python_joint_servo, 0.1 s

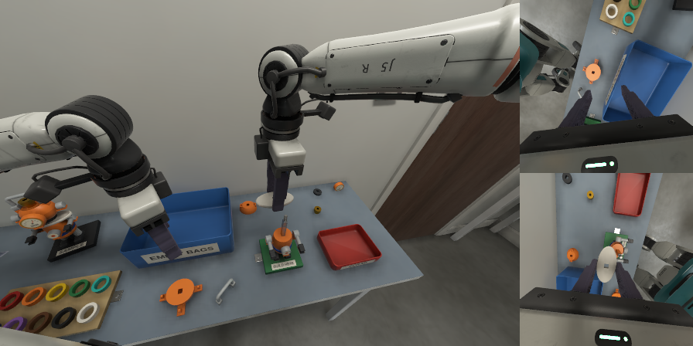R joints 119 2 -106 81 -59 81 139, 430 48 223, 0 0 -100, -92 -40 0, 45. L joints 95 70 -80 138 -78 99 -150, 299 259 178, 0 0 -100, 62 79 0, 71. Torso joints 351. Base. Head 13 40. Camera 153 19 529, 75 17 -64, 23 -97 0
right.servo_j([2.070, 0.034, -1.857, 1.419, -1.028, 1.411, 2.425])
right.gripper.move(0.045)
left.servo_j([1.659, 1.229, -1.403, 2.406, -1.364, 1.719, -2.610])
left.gripper.move(0.071)
torso.move(0.351)
base.move(0.000, 0.000, 0.000)
head.move(0.230, 0.699)

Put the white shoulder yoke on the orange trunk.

right.servo_j([2.083, 0.079, -1.859, 1.498, -1.033, 1.392, 2.450])
right.gripper.move(0.033)
left.servo_j([1.661, 1.227, -1.402, 2.408, -1.363, 1.720, -2.605])
